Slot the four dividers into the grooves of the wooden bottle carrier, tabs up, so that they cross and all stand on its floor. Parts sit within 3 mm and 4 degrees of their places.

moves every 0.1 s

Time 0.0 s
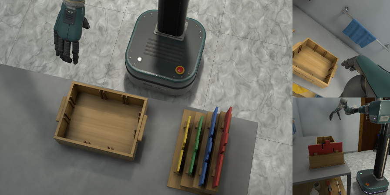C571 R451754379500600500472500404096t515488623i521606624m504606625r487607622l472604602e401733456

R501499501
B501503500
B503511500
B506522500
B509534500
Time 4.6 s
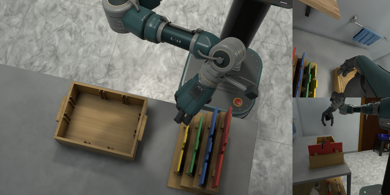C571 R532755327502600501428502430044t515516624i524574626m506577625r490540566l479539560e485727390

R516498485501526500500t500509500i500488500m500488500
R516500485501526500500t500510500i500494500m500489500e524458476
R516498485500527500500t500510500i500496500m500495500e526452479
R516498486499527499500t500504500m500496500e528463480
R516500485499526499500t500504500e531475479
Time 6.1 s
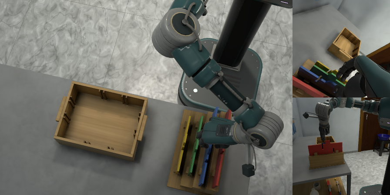C571 R549778309506600500403505523016t515532625i523562625m506562625r490540567l478539560e519710364

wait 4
R502499501
R502499502
hold
hold
hold
R501503500
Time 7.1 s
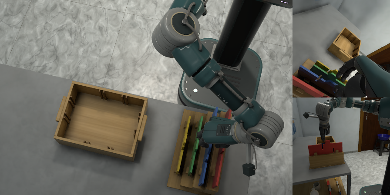C571 R549778310506600500403506523016t515532625i523562625m506562625r490540567l478539560e518710364

R501508499
R501516500
R501520500
R501519501
R502513501499500500500
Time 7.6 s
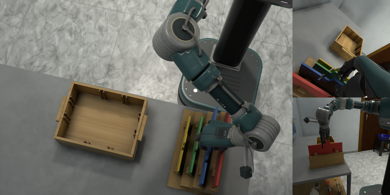C571 R549785309506600500403506523016t515532625i523562625m506562625r490540567l478539560e519714363

R502506501
hold
hold
hold
Rt500506500i500497500m500496500
hold
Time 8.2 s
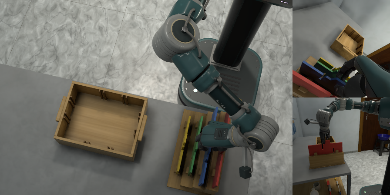C571 R549787309506600499403506523012t515534625i523561625m506560625r490540567l478539560e519715363

R501500501t500506500i500496500m500496500
Rt500505499i500496500m500495500
Rt500505500i500496500
Rt499500500i500496500m501500500
Ri500496500
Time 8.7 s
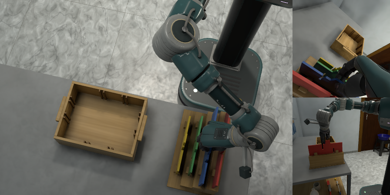C571 R549787309506600499403506523005t515537625i524556625m506557626r490540567l478539560e519715363

Rt500506498i500499500m500497499r500500499l501500499
Rt501512496i499498499m499495498r500500498l501500498
Rt502516495i499496498m499493498r500500497l501500497
R501497501500500501500m499493497r500500497
R502492501501500504500i499494498r500500497l501500497
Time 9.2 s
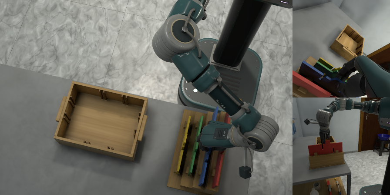C571 R549787309505600499403505523002t515540624i524556625m506556626r490540563l479539557e519715363

R502482501501500505500r500500497
R502472500r500500497l500500498e507482500
R499461501500499501500m500492496r500500497l500500498e500476505
R495453503500497500500e498465510
R485457509501492500500i499494497r500501497l500501498e485469516
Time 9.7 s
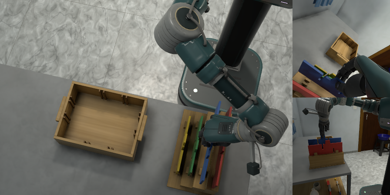C571 R547770310501600500402501520002t515540624i523556626m506556625r490540559l479539554e520705364

R472468515500484500500
R457483522500476500500
R445493526500469500500m499493497r499501498l500501498
R439498530501466500500
R438500531500465500500e438503570
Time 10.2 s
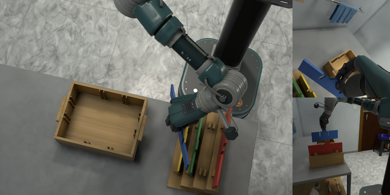C571 R522764321502600501404502473002t515540624i524557625m506556626r490541556l478541551e495698385

R439500531500465500500t501513495r500502499l500501499e443510578
R440500530500464501500e450519584
R439500530500465501500e459528588
R438500531500465500500e470534589
R439504531500465500500e480540585
